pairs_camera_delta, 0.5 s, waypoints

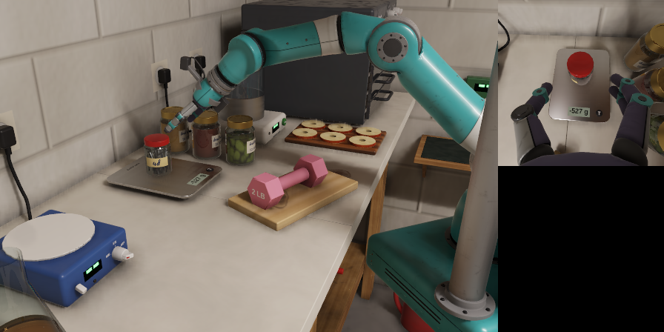R -150 -98 1035, -68 55 49, 32 -38 87, 80, tips 0 -48 122, 10 46 123, -10 47 123. Camera 1372, -1 -92 -40

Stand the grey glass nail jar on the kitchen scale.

position x=+5 y=-7 z=-5 rotation rx=+0.0 ry=+0.1 rz=-0.2 grip=+1 thumb thumb_x=+0 thumb_y=-1 thumb_z=+0 index index_x=+0 index_y=+0 index_z=+0 middle middle_x=+0 middle_y=+0 middle_z=+0
